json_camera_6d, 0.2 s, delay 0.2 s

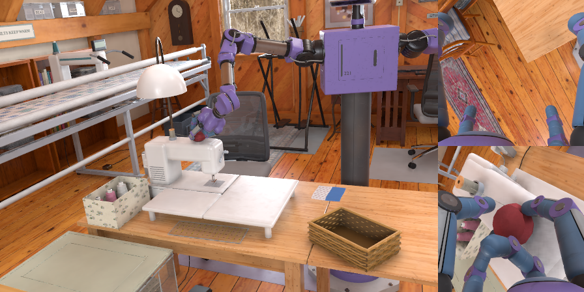R -95 -52 1881, -50 50 71, 55 82 -19, 0, tips 0 -45 179, 35 0 181, 0 -26 114, -35 0 181. L 1036 -300 1536, 0 100 -9, -97 2 24, 195, tips 0 110 179, 110 0 179, 0 -110 179, -110 0 179. Camera 856, -9 -94 -32
{"right": {"position": [-0.095, -0.052, 1.881], "rotation": [0.670, -0.293, 0.683, 0.547, 0.816, -0.187], "gripper": 0.000, "thumb": [0.000, -0.045, 0.179], "index": [0.035, 0.000, 0.181], "middle": [0.000, -0.026, 0.114], "ring": [-0.035, 0.000, 0.181]}, "left": {"position": [1.036, -0.300, 1.536], "rotation": [-0.239, -0.083, -0.968, -0.971, 0.024, 0.237], "gripper": 0.195, "thumb": [0.000, 0.110, 0.179], "index": [0.110, 0.000, 0.179], "middle": [0.000, -0.110, 0.179], "ring": [-0.110, 0.000, 0.179]}}

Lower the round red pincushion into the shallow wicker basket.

{"right": {"position": [-0.091, -0.073, 1.868], "rotation": [0.669, -0.293, 0.683, 0.547, 0.816, -0.187], "gripper": 0.000, "thumb": [0.000, -0.045, 0.179], "index": [0.030, 0.000, 0.179], "middle": [0.000, -0.026, 0.114], "ring": [-0.030, 0.000, 0.179]}, "left": {"position": [1.036, -0.300, 1.535], "rotation": [-0.239, -0.083, -0.968, -0.971, 0.024, 0.237], "gripper": 0.195, "thumb": [0.000, 0.110, 0.179], "index": [0.110, 0.000, 0.179], "middle": [0.000, -0.110, 0.179], "ring": [-0.110, 0.000, 0.179]}}
